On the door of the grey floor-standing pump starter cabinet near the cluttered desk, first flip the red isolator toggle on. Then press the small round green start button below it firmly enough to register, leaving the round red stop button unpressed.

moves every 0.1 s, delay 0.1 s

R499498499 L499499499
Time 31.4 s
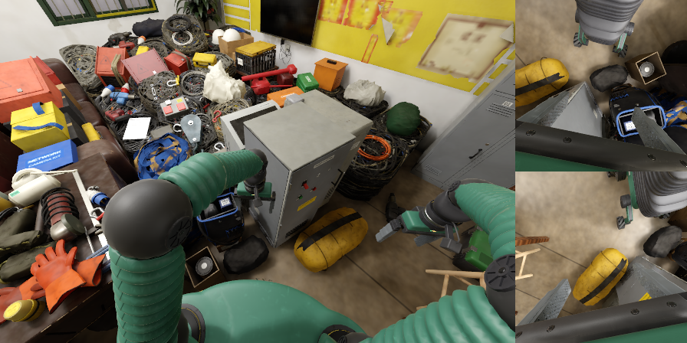C550 R613649302500600500400500510110e565546251 L496659335500600500400500510110e467551274

R500499499500500499500
R505504500499499497500
R513512501498498494500
R521521504498495490500e513506512
R527529510499492486500e518509514
R529535519501489485500e522512517
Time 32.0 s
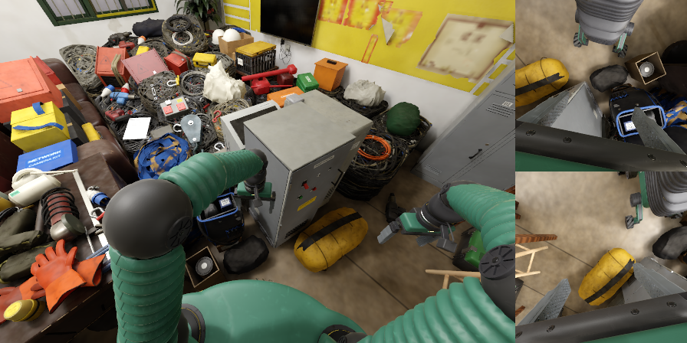C550 R620657304511599497401511505110e570549256 L497659335500600500400500510110e467551274

R524541531505485486500e526516519
R514546546511481488500e531520519
R498549559517478493500e535525517
R476550567523476501500e540530515
R451545570527476509500e542534511
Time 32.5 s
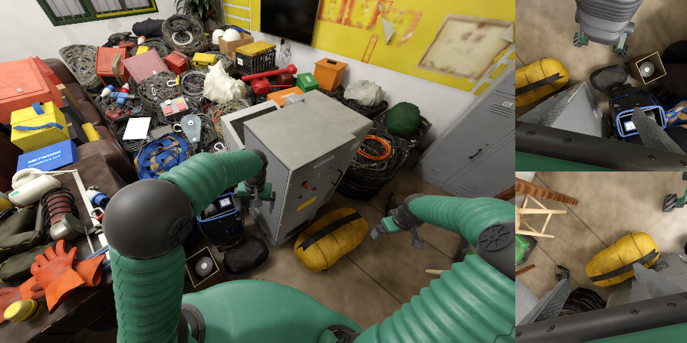C550 R627681326526594520407530478110e587561265 L496659335500600500400500510110e467551274

R430534567530477517500e543537507 L499498499
R417518558531479523500e542540502
R415500545530482527500e539541497
R419486532528484528500e535540493
R430476520524487526500e530537492
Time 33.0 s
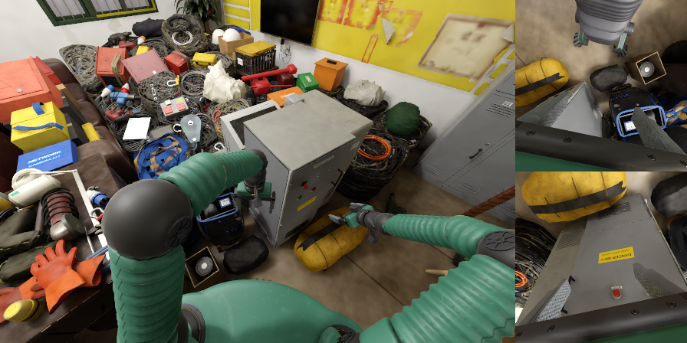C550 R590693356479572566411514456110e606580267 L496659335500600500400500510110e466551274

R445473510519490522500e524532492
R461476504514492517500e517525493
R476483501509495511500
R489491500
R496496499502499502500
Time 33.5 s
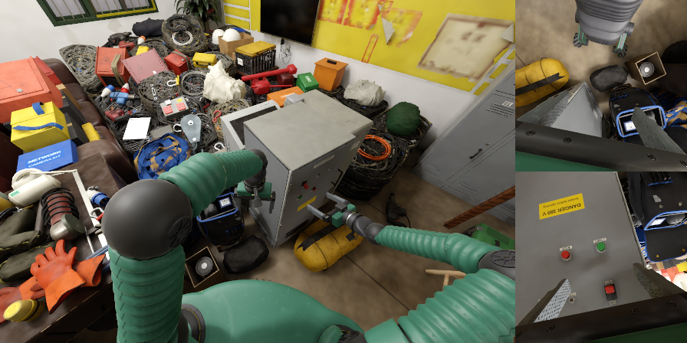C550 R568683360451543576416500446110e613590264 L496659335500600500400500510110e466551274

hold
hold
hold
hold
R499497499
R498496499
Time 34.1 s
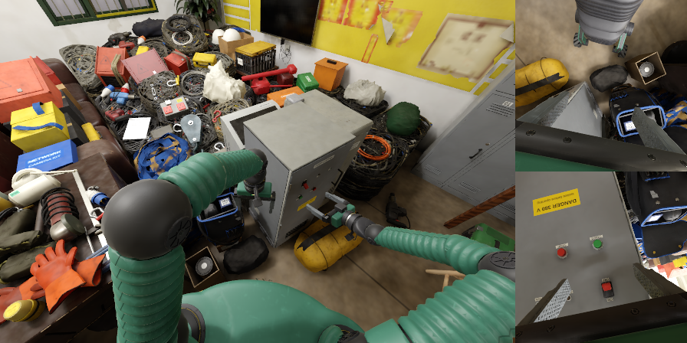C550 R568683360451542576416500446110e614590264 L496659335500600500400500510110e467551274

hold
hold
hold
R496501504500500500460
R492504510500500500460
R489506515500500499460
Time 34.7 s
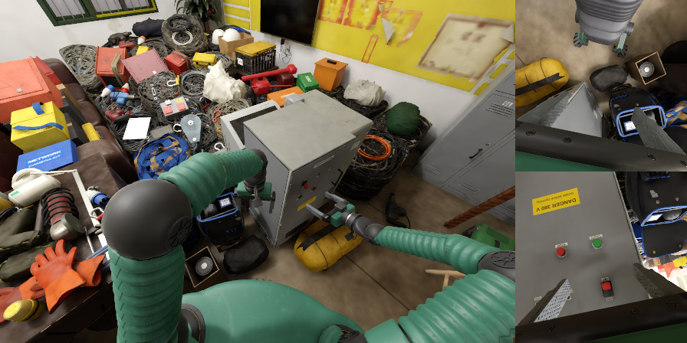C550 R567683362450542576416499446102e613592266 L496659335500600500400500510110e467551274

R488507517500500499460
R487506518500500500460
R488505518500500500460
R488503517500500500460
R489501515500501499463
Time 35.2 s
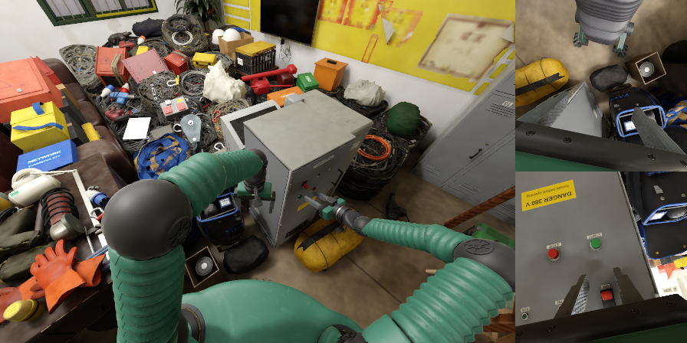C550 R561687371450542575417499445030e611598274 L496659335500600500400500510110e467551274

R491499511
R494497508
R496494505
R497491502
R499488499
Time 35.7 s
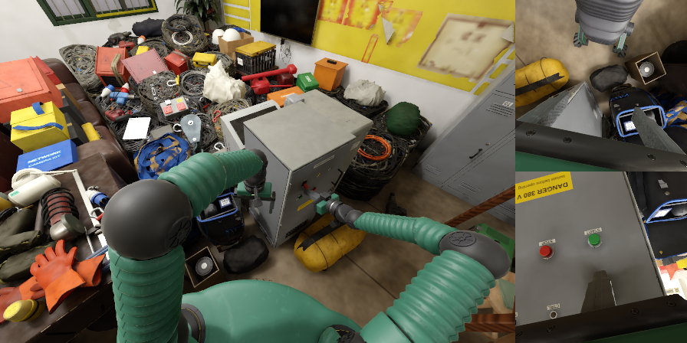C550 R558687376451543576416500446000e609597277 L496659335500600500400500510110e467551274

R500486497
R500485497
R500485497e502494493
R500487496e503495493
R503490494e502495494
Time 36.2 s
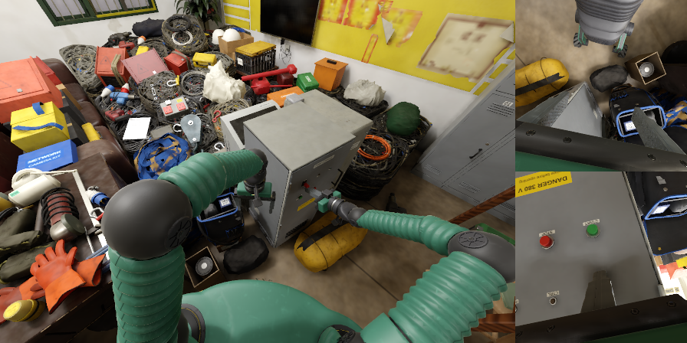C550 R558681375451543576416500446000e609592274 L496659335500600500400500510110e467551274

R506496489e503497493
R508503485
R508515486
R506526489
R502538494
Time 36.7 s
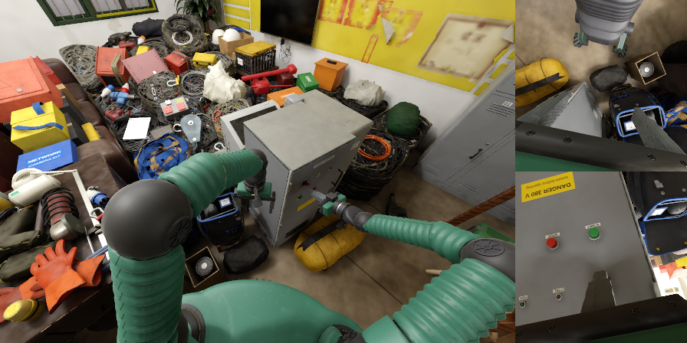C550 R562684370451543576416500446000e612595271 L496659335500600500400500510110e467551274

R498543500
R494543506500500500500
R492538511e497539516
R491527513
R492517511
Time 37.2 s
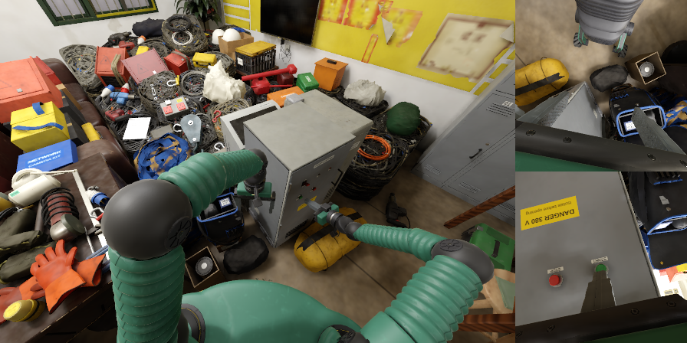C550 R560706372450542576416500445000e612615278 L496659335500600500400500510110e466551274

R494507506
hold
hold
hold
R498498503
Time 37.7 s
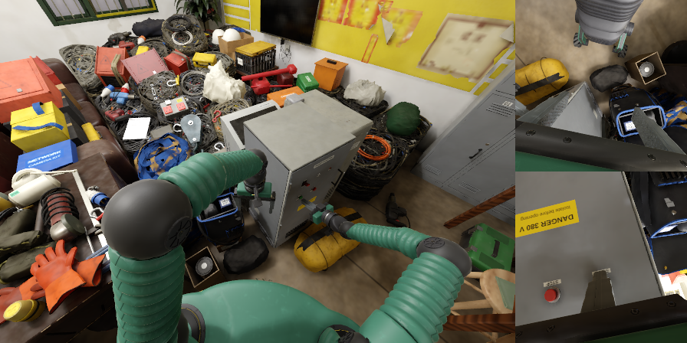C550 R558709375451543576416500446000e611617280 L496659335500600500400500510110e467551274

R496498506
R495498507
R495498506
R496498505
R496498504
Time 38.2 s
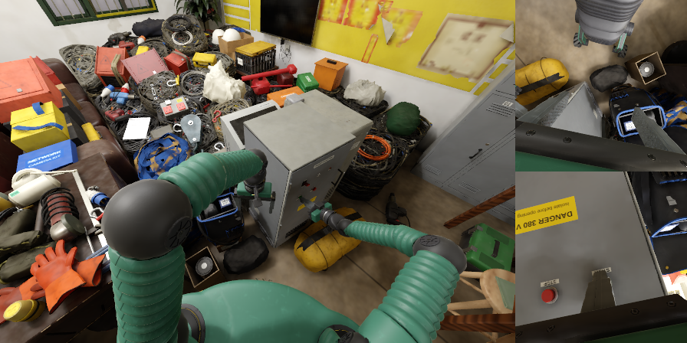C550 R557709377451543576416500446000e609617282 L496659335500600500400500510110e467551274

R496498505
hold
hold
R501498496
R507497487501500500540
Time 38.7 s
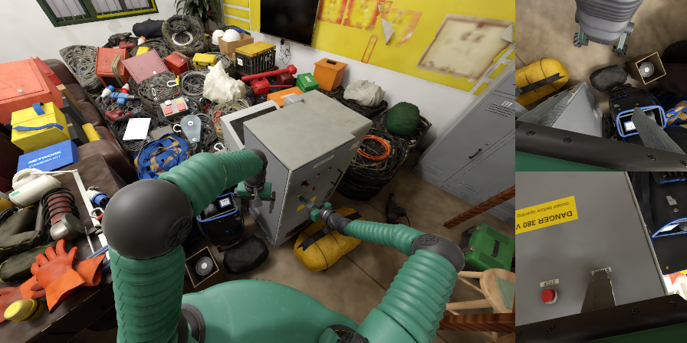C550 R557709378451543576416500446000e609617282 L496659335500600500400500510110e466551274

R514491476500500500540
R519484469500500500540
R521478466500500500540e514477474
R520475467500500500540e513475471
R517473470500499500540e508473475
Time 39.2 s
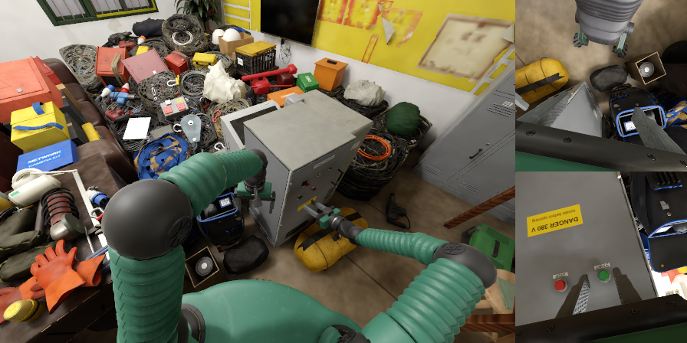C550 R566703364451543576416500446056e616607270 L496659335500600500400500510110e467551274

R514474474501499501540e503473480
R510480481501499501532e501479486
R506486487e500486490
R503492493500500500500e500493495
Re500498499
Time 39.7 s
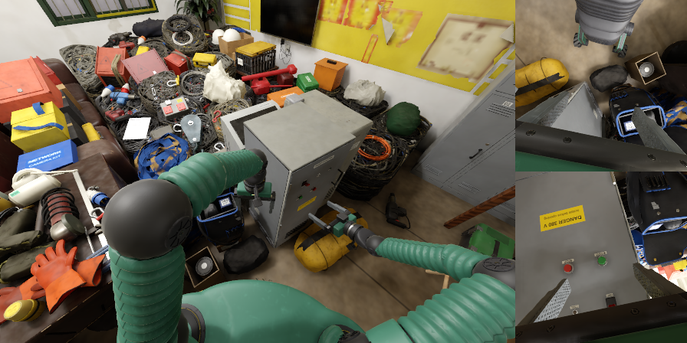C550 R572693354451542576416500446110e617597262 L496659335500600500400500510110e467551274

hold
R499498500
hold
hold
hold
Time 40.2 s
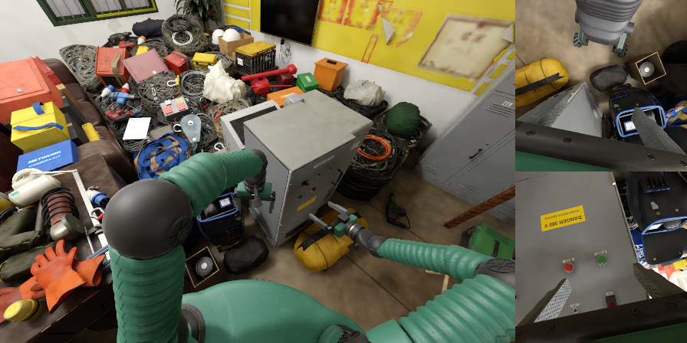C550 R572693354451542576416500446110e617597263 L496659335500600500400500510110e467551274

hold
hold
hold
hold
hold
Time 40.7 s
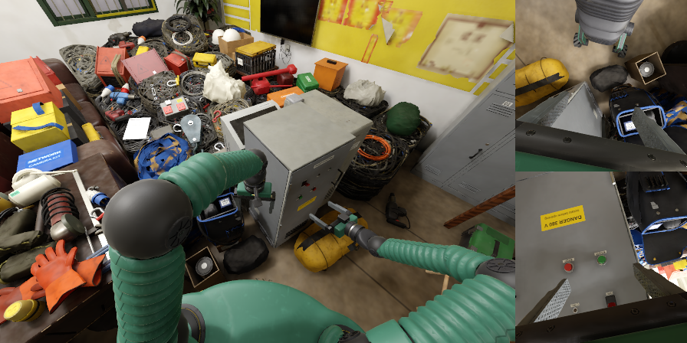C550 R572693354451542576416500446110e617597263 L496659335500600500400500510110e467551274

done
